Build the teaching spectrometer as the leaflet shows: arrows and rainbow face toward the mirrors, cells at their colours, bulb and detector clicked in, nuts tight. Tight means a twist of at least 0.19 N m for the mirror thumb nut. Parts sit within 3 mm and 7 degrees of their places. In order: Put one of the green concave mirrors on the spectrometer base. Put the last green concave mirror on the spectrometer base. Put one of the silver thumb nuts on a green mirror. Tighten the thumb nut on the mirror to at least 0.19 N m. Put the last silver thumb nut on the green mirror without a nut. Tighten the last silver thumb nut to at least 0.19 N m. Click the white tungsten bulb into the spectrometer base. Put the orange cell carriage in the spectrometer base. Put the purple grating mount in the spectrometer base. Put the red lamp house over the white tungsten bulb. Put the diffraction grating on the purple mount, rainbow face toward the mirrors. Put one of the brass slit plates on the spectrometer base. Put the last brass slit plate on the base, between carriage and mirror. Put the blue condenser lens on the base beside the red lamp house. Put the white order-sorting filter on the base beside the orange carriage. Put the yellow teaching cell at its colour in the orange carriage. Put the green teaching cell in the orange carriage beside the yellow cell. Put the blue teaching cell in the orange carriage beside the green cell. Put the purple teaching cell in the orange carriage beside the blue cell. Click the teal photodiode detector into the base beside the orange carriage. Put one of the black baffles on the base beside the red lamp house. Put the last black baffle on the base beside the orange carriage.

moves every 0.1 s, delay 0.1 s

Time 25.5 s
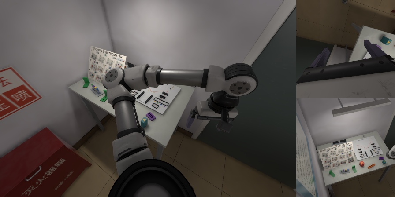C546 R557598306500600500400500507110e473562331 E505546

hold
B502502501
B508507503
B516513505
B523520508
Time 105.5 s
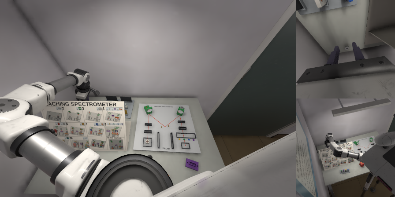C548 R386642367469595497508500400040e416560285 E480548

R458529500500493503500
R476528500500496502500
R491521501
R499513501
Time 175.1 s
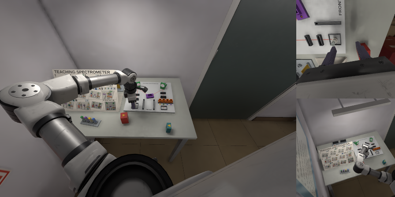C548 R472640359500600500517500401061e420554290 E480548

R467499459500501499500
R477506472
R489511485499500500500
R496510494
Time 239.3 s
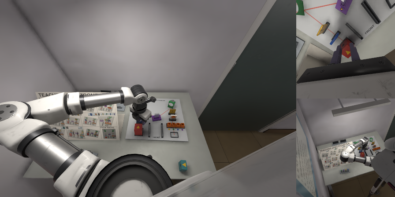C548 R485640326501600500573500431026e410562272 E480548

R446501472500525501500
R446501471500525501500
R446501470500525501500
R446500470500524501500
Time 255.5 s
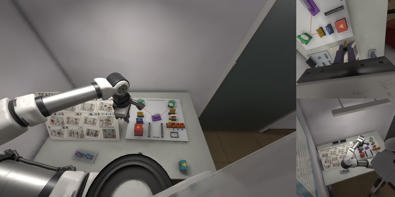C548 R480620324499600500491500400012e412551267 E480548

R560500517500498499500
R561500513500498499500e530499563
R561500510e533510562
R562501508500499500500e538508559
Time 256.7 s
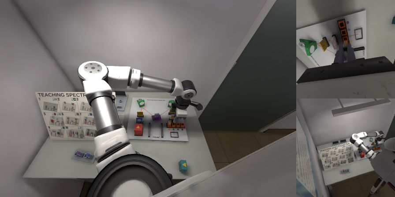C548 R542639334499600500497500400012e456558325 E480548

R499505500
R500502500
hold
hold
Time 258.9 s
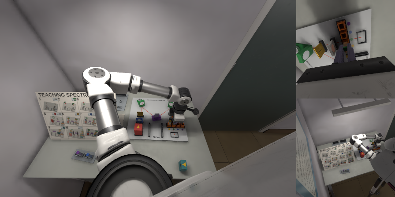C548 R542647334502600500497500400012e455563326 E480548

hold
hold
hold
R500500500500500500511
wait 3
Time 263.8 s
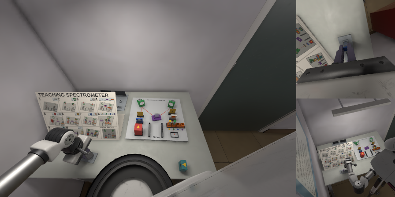C548 R424652287500600500482500402012e419560203 E480548

R500484500
R502475501
R505467504
R514462510500499500500
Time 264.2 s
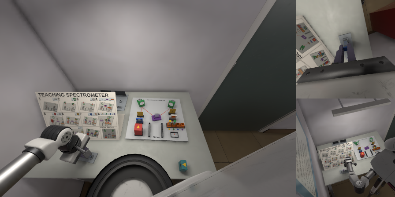C548 R425643287500600500482500402012e421554202 E480548

R526462517500498499500e498487512
R538469524500498499500e487504523
R545479529e481505536
R549489533500498500500
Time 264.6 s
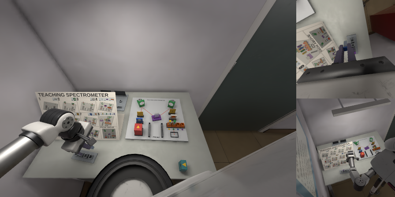C548 R437629295500600500484500401012e417551212 E480548

R551495534
R553498533500498499500e485499567
R553499533500498499500e486511570
R552500533500498499500e493509573
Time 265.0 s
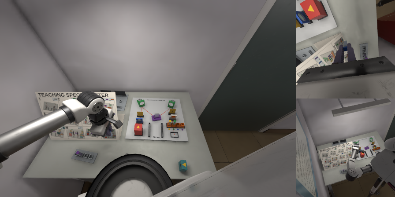C548 R459627310500600500487500401012e410551241 E480548

R553500531500498500500e503499575
R555500528501498500500
R556500525501498499500
R557500521500498499500
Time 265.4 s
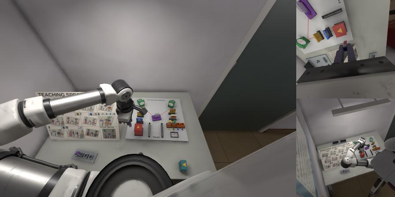C548 R482626323500600500490500401012e414549273 E480548

R558500518500498500500e527506566
R560500513500498500500e530515564
R560500509e536509558
R560500507501498499500e543501552
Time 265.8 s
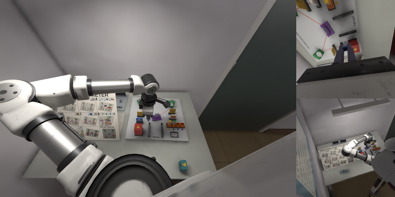C548 R508626330500600500493500400012e428552301 E480548

R561501505501498500500
R561504503500498500500
R559509503
R550519502500499499500
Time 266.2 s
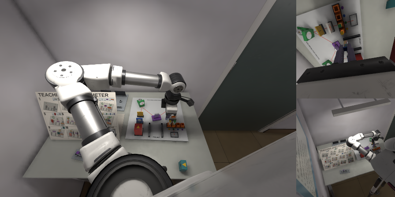C548 R534628333499600500496500400012e450552321 E480548

R539528501
R523528501
R509521501
R501512500
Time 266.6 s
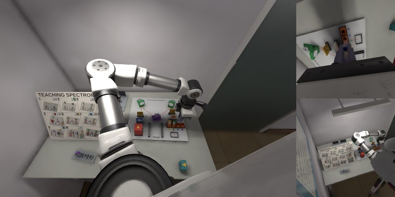C548 R549638334500600500497500400012e462558328 E480548

R500506500
hold
hold
hold
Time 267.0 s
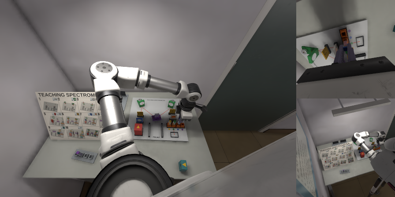C548 R549641334500600500497500400012e462559329 E480548

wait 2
R500501500
R499503500
R499505501
R499506501500500499500
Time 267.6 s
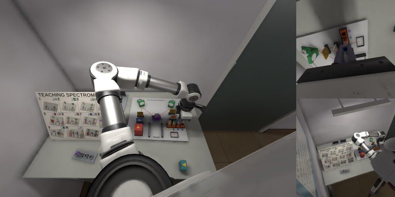C548 R549642334500600500497500400012e462560329 E480548

R500506500
R499506500
R500506500
R500506500
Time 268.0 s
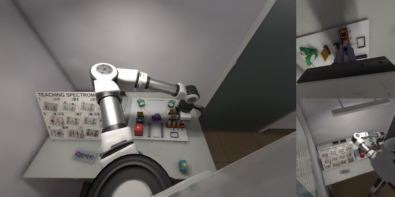C548 R549644334501600500497500400012e462561329 E480548

R500506500
R500505500
R500505500
R500506500
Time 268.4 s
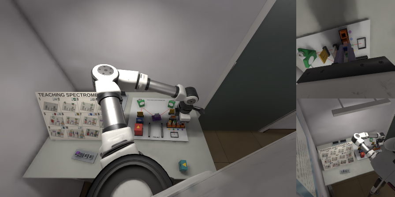C548 R549647334501600500497500400012e462563329 E480548

R500506500
R500500500
hold
hold
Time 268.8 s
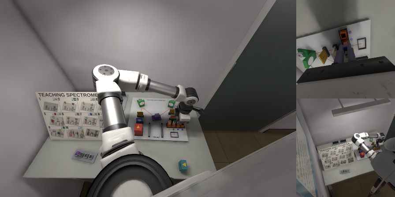C548 R549647334501600500497500400012e462563329 E480548

hold
hold
hold
R500500500500500500511
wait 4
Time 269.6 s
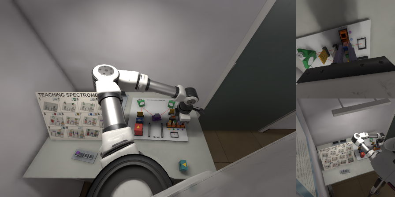C548 R549647334501600500497500400023e462563329 E480548

hold
R499498500
R499488500
R496479500
R484478499
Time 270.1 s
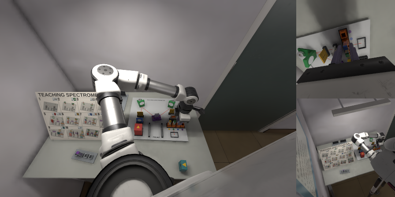C548 R548644334501600500497500400023e461560328 E480548

R469483498500500500503
R453490498
R442497497500501500500
R437500497500502500500
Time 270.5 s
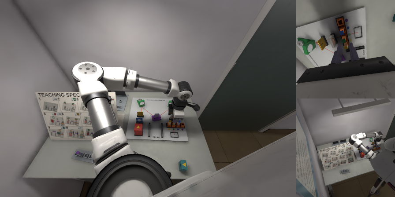C548 R533638333501600500496500400026e443556317 E480548

R436501496
R437501494499502501500
R437501492
R437501489500502501500
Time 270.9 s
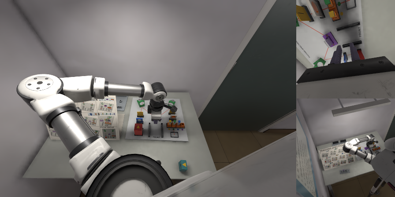C548 R505638330501600500493500400026e422554294 E480548

R438501486
R439501482500502500500
R440501479
R441501475500502501500
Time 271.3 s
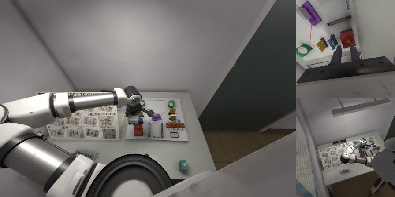C548 R478638323501600500490500400026e410554264 E480548

R442501473
R443501472500502501500
R443501472e505502434
R443501471500502501500e509504437
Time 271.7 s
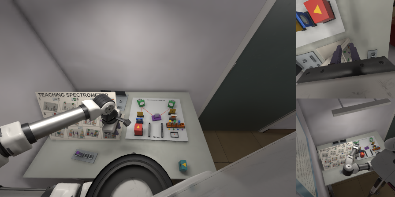C548 R453639311501600500488501401026e410553233 E480548

R443501471
R443501471499502501500
R443502472
R445505473
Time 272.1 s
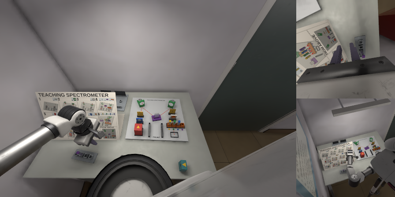C548 R428639298500600500485500401026e416555211 E480548

R452508475500501500500
R468512483
R483514492
R494510497
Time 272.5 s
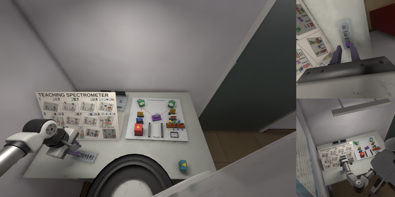C548 R411643289501600500484500401026e419558204 E480548

R498504499500500501500
hold
hold
R500501501
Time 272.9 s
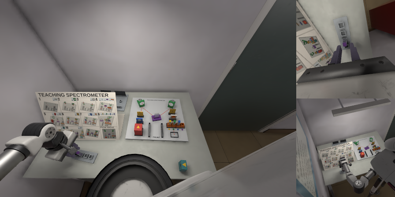C548 R410645288500600500484500401026e419559203 E480548

R501507502500501500500
R501514502500502500500
R500516501500502500500
R500514500500501500483
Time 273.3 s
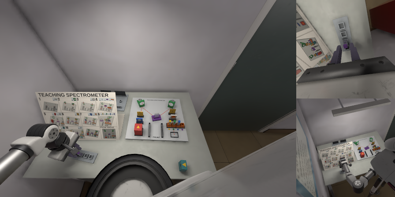C548 R410650289500600500482500402026e418561204 E480548

R501508500
R500503500
hold
hold
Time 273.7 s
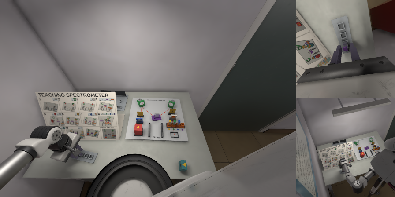C548 R410652289500600500482500402013e417562205 E480548

hold
R500498500
R500492500
R500484500500500500496
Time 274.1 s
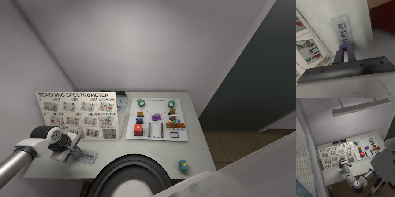C548 R410651289500600500482500402012e418562205 E480548

R502475501
R506468503
R517462509500499500500
R530460515
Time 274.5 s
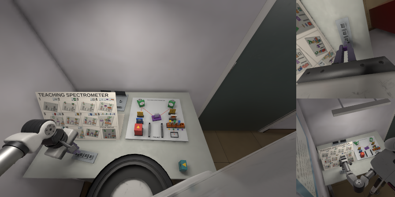C548 R414637291500600500482500402012e420554204 E480548

R542467522500499500500
R550478526500498499500e488502525
R554489528500498499500e482510534
R555496528500498499500
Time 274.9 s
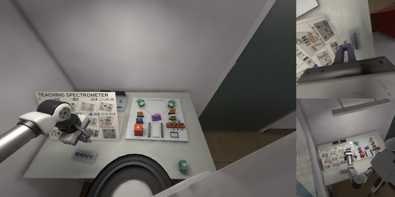C548 R434627301500600500485500401012e416551215 E480548

R556499528500498500500
R557500529500498500500
R557500529500498499500e488511564
R556500528e492514566
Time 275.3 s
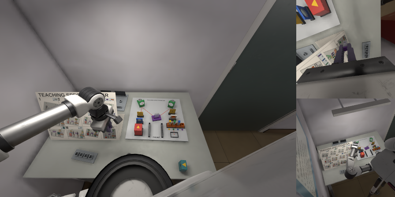C548 R458627314499600500488499401012e410550241 E480548

R556501526500498499500e501503568
R558500525e511494571
R559500522500498500500e517494570
R560500519
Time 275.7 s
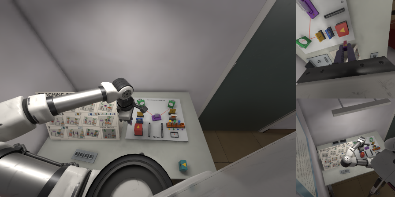C548 R483627325499600499490499400012e414550272 E480548

R561500515501498499500
R561500512501498499500e531506561
R562500509500498500500e534516561
R562500506e541511557
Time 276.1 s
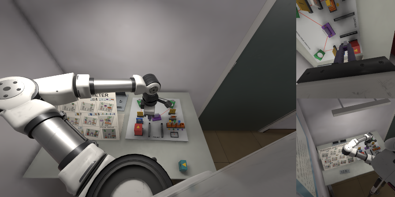C548 R510627331500600500493500400012e427552300 E480548

R563501504500498500500
R563501503
R562503503501498499500
R560508503
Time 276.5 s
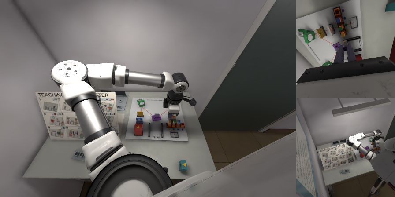C548 R537627333499600500496500400012e450552320 E480548

R552520502500499499500
R542529501
R525528501
R510521501
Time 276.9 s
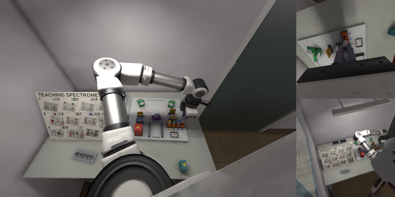C548 R555637334500600500497500400012e468558330 E480548

R502513500
R500506500
hold
hold
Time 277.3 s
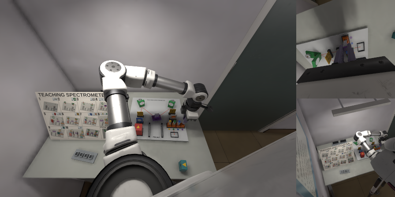C548 R556641334500600500497500400012e469560331 E480548

R499500500
hold
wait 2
R500501500
R499503500
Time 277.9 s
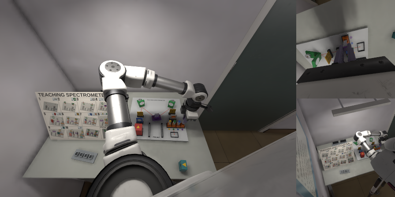C548 R556641334500600500497500400012e469560331 E480548

R498505500499500499500
R498506500
R499506500
R500506500
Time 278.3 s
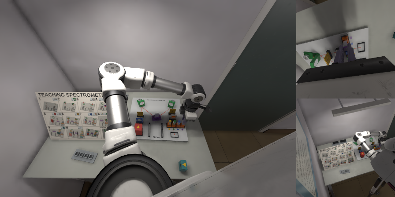C548 R555643334501600499497499400012e468562331 E480548

R500506500
R499506500
R499505500
R499506500
